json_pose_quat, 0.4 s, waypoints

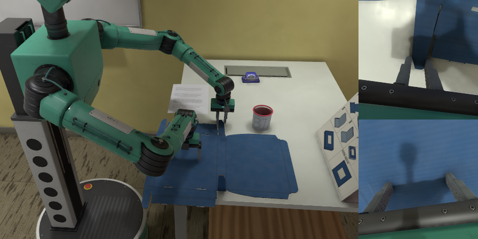R 506 -15 15, 0 0 -100, 100 -2 0, 100. L 662 256 21, -1 10 -99, -100 1 1, 25. Base. Camera 591 -1124 1030, -8 80 -59, 100 8 -2
{"right": {"position": [0.506, -0.015, 0.015], "rotation": [0.000, 0.713, 0.701, 0.001], "gripper": 0.100}, "left": {"position": [0.662, 0.256, 0.021], "rotation": [0.033, -0.702, 0.711, 0.039], "gripper": 0.025}, "base": [0.000, 0.000, 0.000]}

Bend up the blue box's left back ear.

{"right": {"position": [0.505, -0.016, 0.005], "rotation": [0.002, 0.713, 0.701, 0.004]}, "left": {"position": [0.663, 0.233, 0.066], "rotation": [0.175, -0.678, 0.692, 0.177], "gripper": 0.022}}
